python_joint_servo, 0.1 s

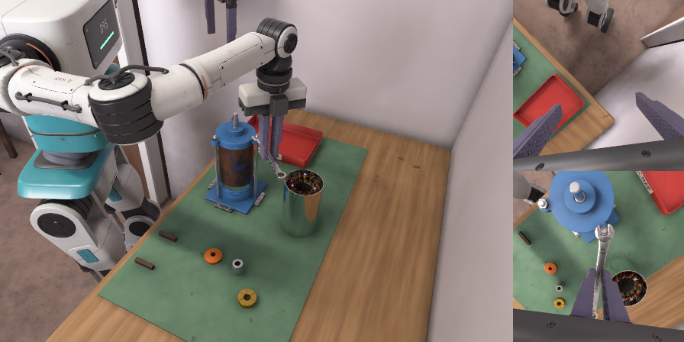R joints 100 35 -93 82 -82 95 -62, 529 -200 225, -1 -1 -100, 95 32 -1, 13. L joints 135 57 -116 112 -64 93 -100, 392 274 302, 0 0 -100, -50 87 0, 128. Torso joints 386. Base. Camera 484 -860 737, 2 76 -65, 100 -1 2
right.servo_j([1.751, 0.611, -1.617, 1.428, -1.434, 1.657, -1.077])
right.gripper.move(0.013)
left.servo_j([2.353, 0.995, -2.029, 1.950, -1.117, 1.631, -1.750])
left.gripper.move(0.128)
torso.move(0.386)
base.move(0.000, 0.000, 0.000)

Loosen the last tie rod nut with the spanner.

right.servo_j([1.742, 0.581, -1.605, 1.379, -1.444, 1.652, -1.261])
right.gripper.move(0.000)
left.servo_j([2.354, 0.996, -2.029, 1.951, -1.117, 1.631, -1.750])
